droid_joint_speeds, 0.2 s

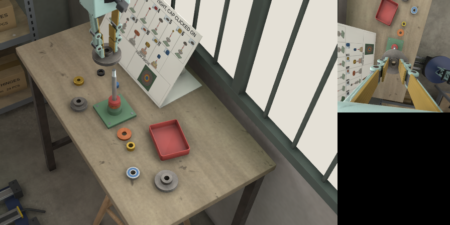R joints 15 37 90 0 53 -109, 830 -221 280, 0 -1 -100, -100 -7 0, 34. Torso joints 161. Camera 309 -1225 1379, 39 49 -78, 84 -54 7

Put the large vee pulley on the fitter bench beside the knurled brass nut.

[-0.21, 0.02, 0.24, 0.00, -0.26, 0.21, 0.99, 0.000]
